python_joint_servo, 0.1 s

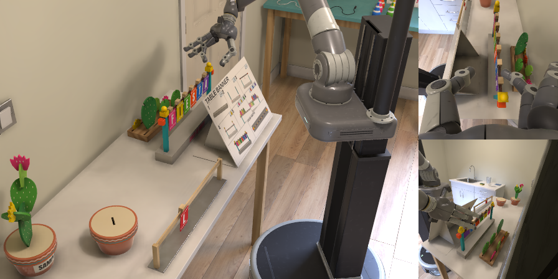R joints 82 48 23 81 -6 99 -70, 422 -411 1081, 40 65 -65, 85 -53 -1, 56, tips 0 -41 176, 30 123 159, 0 39 178, -30 124 157. Torso joints 840. Base. Camera 663 1531 2001, -9 -82 -56, -99 11 1
arm.servo_j([1.434, 0.842, 0.409, 1.419, -0.103, 1.721, -1.213])
arm.gripper.move(0.056)
arm.move_thumb(0.000, -0.041, 0.176)
arm.move_index(0.030, 0.123, 0.159)
arm.move_middle(0.000, 0.039, 0.178)
arm.move_ring(-0.030, 0.124, 0.157)
torso.move(0.840)
base.move(0.000, 0.000, 0.000)

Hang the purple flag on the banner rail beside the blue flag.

arm.servo_j([1.525, 0.722, 0.446, 1.546, -0.124, 1.759, -1.255])
arm.gripper.move(0.060)
arm.move_thumb(0.000, -0.043, 0.176)
arm.move_index(0.030, 0.125, 0.157)
arm.move_middle(0.000, 0.040, 0.178)
